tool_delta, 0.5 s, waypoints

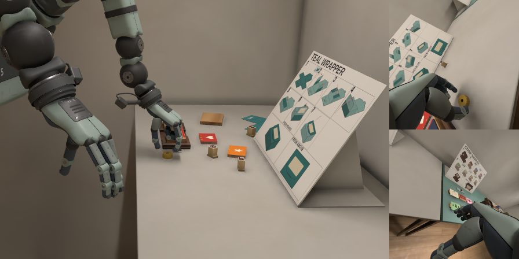R -137 286 630, 0 100 0, 86 0 -52, 81, tips 13 -10 103, 18 89 104, 3 90 105, -11 90 102. L -52 430 1156, 0 100 1, -96 0 29, 22, tips 13 -15 104, 13 -64 105, 5 -36 63, -8 -34 56. Base. Camera 461, 1 31 95, 100 -4 0

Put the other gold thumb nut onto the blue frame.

R500500500 L497500519500500500501t500501500i500500500m500500500r500500500 B500500500
